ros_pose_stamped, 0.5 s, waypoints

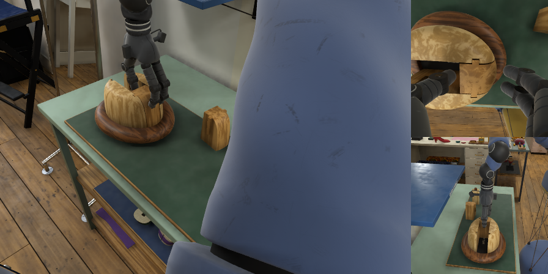R 688 264 151, 1 -1 -100, -27 -96 1, 77, tips 0 -51 176, 15 48 178, -15 48 178. Camera 127 -187 626, 68 30 -67, 46 -89 6
pose: {position: {x: 0.6884, y: 0.2645, z: 0.1512}, orientation: {x: 0.990, y: -0.138, z: 0.004, w: 0.005}}
gripper: {position: 0.0765}
thumb: {thumb_x: 0.0000, thumb_y: -0.0505, thumb_z: 0.1765}
index: {index_x: 0.0152, index_y: 0.0484, index_z: 0.1781}
middle: {middle_x: -0.0152, middle_y: 0.0485, middle_z: 0.1781}

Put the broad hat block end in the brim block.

pose: {position: {x: 0.6992, y: 0.1853, z: 0.1922}, orientation: {x: 0.988, y: -0.155, z: 0.001, w: 0.002}}
gripper: {position: 0.0840}
thumb: {thumb_x: 0.0000, thumb_y: -0.0544, thumb_z: 0.1764}
index: {index_x: 0.0152, index_y: 0.0522, index_z: 0.1780}
middle: {middle_x: -0.0152, middle_y: 0.0523, middle_z: 0.1780}
